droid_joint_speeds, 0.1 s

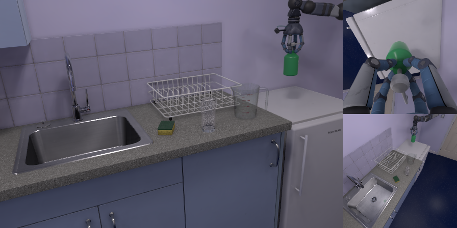R joints 5 73 37 2 -111 127, 591 -55 423, -1 1 -100, -69 -72 0, 25, tips 0 -21 146, 21 0 146, 0 20 146, -21 0 145. Torso joints 573. Base. Camera 1395 1555 702, -6 -94 -35, -99 9 -6

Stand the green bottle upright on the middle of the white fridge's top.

[0.08, -0.61, 0.56, 0.00, 0.05, -0.08, 0.93, 0.000, 0.000, 0.000, 0.000, 0.000, 0.000, 0.000, 0.000, 0.000, 0.000, 0.000, 0.000, 0.000, 0.000, 0.000, 0.00]
